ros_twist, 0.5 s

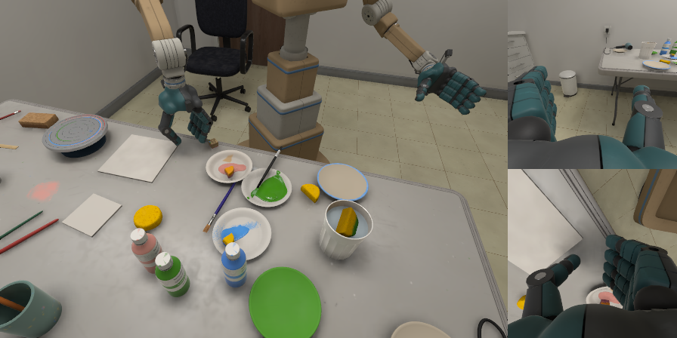R 256 -607 54, 4 -2 -100, -15 99 -3, 46, tips 0 -38 181, 43 35 184, 14 35 184, -14 35 184, -43 35 184. L 558 318 99, 81 -58 -9, -58 -81 1, 156, tips 0 97 180, 43 -93 183, 14 -93 183, -14 -93 183, -43 -93 183. Camera 959 -724 589, -61 33 -72, 47 88 1

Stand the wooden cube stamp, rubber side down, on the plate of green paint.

right_twist: {linear: {x: 0.033, y: 0.066, z: 0.071}, angular: {x: 0.02, y: 0.01, z: -0.05}}
right_gripper: {position: 0.046}
right_thumb: {thumb_x: 0.000, thumb_y: 0.000, thumb_z: 0.000}
right_index: {index_x: 0.000, index_y: 0.000, index_z: 0.000}
right_middle: {middle_x: 0.000, middle_y: 0.000, middle_z: 0.000}
right_ring: {ring_x: 0.000, ring_y: 0.000, ring_z: 0.000}
right_little: {little_x: 0.000, little_y: 0.000, little_z: 0.000}
left_twist: {linear: {x: 0.000, y: 0.001, z: 0.000}, angular: {x: 0.00, y: 0.00, z: 0.00}}
left_gripper: {position: 0.156}
left_thumb: {thumb_x: 0.000, thumb_y: 0.000, thumb_z: 0.000}
left_index: {index_x: 0.000, index_y: 0.000, index_z: 0.000}
left_middle: {middle_x: 0.000, middle_y: 0.000, middle_z: 0.000}
left_ring: {ring_x: 0.000, ring_y: 0.000, ring_z: 0.000}
left_little: {little_x: 0.000, little_y: 0.000, little_z: 0.000}
